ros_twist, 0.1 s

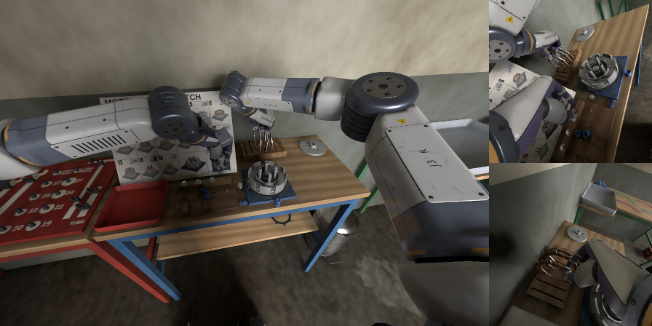R 701 -174 974, 38 1 -93, 2 -100 -1, 1, tips 15 35 124, 16 59 125, 6 44 75, -10 40 66, -22 39 60. L 510 -17 978, 1 0 -100, -74 67 -1, 2, tips 15 -34 125, 16 -59 125, 7 -44 75, -10 -40 66, -21 -39 60. Base. Camera 133 -15 1305, 75 -13 -65, -18 -98 0

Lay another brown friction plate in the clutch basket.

right_twist: {linear: {x: 0.004, y: -0.002, z: -0.001}, angular: {x: 0.00, y: 0.00, z: 0.00}}
right_gripper: {position: 0.000}
right_thumb: {thumb_x: 0.000, thumb_y: 0.000, thumb_z: 0.000}
right_index: {index_x: -0.006, index_y: -0.015, index_z: 0.001}
right_middle: {middle_x: 0.000, middle_y: 0.000, middle_z: 0.000}
right_ring: {ring_x: 0.000, ring_y: 0.000, ring_z: 0.000}
right_little: {little_x: 0.000, little_y: 0.000, little_z: 0.000}
left_twist: {linear: {x: 0.000, y: 0.000, z: 0.000}, angular: {x: 0.00, y: 0.00, z: 0.00}}
left_gripper: {position: 0.002}
left_thumb: {thumb_x: 0.000, thumb_y: 0.000, thumb_z: 0.000}
left_index: {index_x: 0.000, index_y: 0.000, index_z: 0.000}
left_middle: {middle_x: 0.000, middle_y: 0.000, middle_z: 0.000}
left_ring: {ring_x: 0.000, ring_y: 0.000, ring_z: 0.000}
left_little: {little_x: 0.000, little_y: 0.000, little_z: 0.000}
cmd_vel: {linear: {x: 0.000, y: 0.000}, angular: {z: 0.00}}
